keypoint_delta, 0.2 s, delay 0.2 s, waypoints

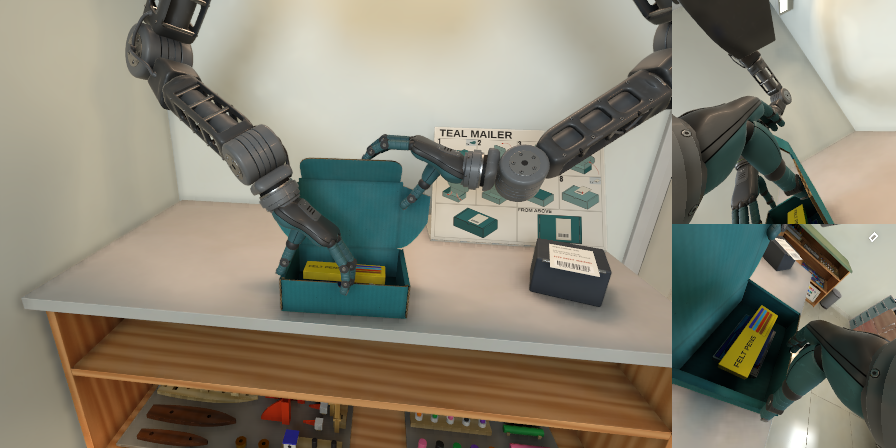R -32 317 575, -8 100 0, 98 8 -18, 96, tips 17 -11 123, 18 109 123, 4 104 125, -13 105 122. L 98 173 690, -74 60 31, 58 80 -17, 96, tips 17 13 122, 21 -98 125, 4 -99 125, -13 -100 122. Base. Camera 387, 1 36 93, 100 -2 0

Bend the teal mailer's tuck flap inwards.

R498504502515504500498497500t504508502i501499500m500500500r500500500 L508499505482491480510501516t498493502i500500500m500500500r500500500 B500500500
